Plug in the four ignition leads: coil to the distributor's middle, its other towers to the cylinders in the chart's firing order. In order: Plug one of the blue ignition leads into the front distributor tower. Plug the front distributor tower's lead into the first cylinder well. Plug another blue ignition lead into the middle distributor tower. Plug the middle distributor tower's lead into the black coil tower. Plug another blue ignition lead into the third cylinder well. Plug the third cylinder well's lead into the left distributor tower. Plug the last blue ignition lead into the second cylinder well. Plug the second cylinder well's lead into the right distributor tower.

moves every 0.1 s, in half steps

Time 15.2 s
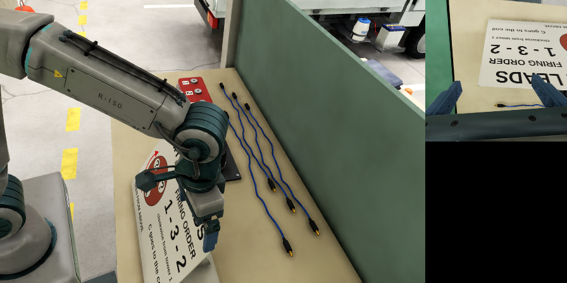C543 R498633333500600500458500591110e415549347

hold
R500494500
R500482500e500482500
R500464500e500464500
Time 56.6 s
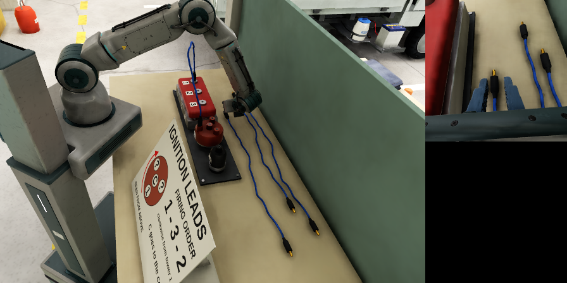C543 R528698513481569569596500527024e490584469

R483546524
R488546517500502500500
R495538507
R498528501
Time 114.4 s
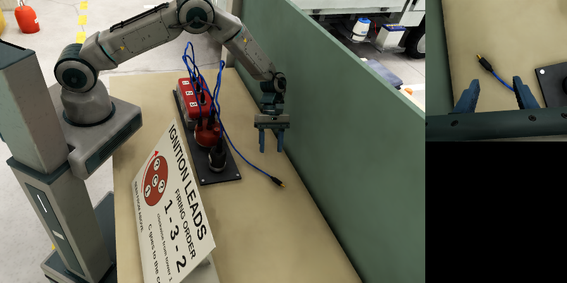C543 R560686439506583445401499488052e490581463

R539548439480444492500
R528548462485456492500
R514532482491474495500
R505514497
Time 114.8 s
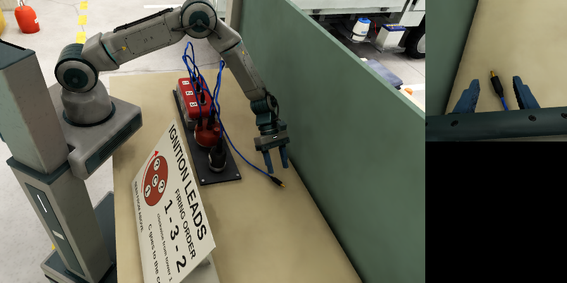C543 R568696427531574441412499453052e492586467

hold
hold
hold
hold
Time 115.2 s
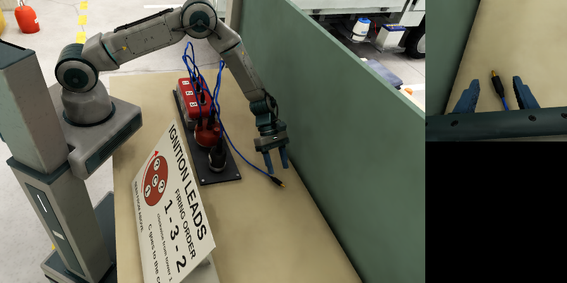C543 R568697427532574441412500452052e492586467

R505520491501486497476
R509540482502472499500e507520505
R506550484501474502500e511530508
R502544490500484500500e510532511
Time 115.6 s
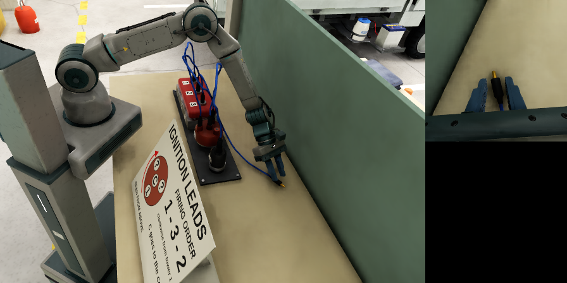C543 R569704424540574447420500440028e493590468

R501534497e508528512
R500526500e506522508
hold
hold
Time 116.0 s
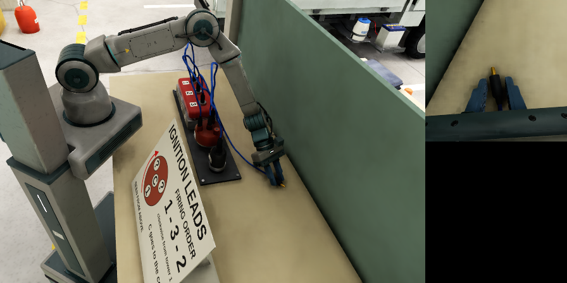C543 R569708424541574447421500439028e495594470

hold
R498500501500500500472
hold
R500500500
hold
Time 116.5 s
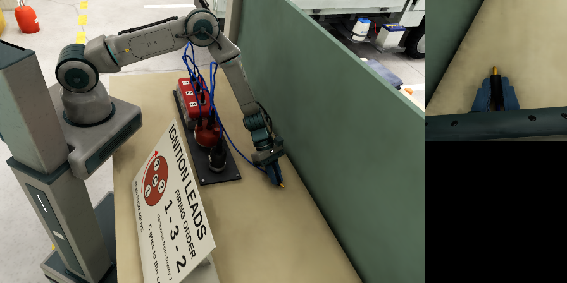C543 R569708424541574447421500438016e495594470

hold
hold
R499468503507498505500
R499434503514498511500
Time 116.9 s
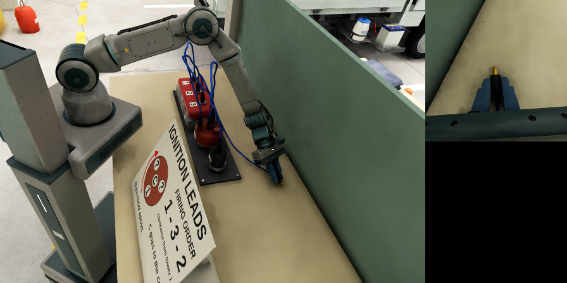C543 R570704425540576450422500438016e494592468

R499404503525498519500
R496396506534496528500
R499386512541494533500
R495384513543494537500
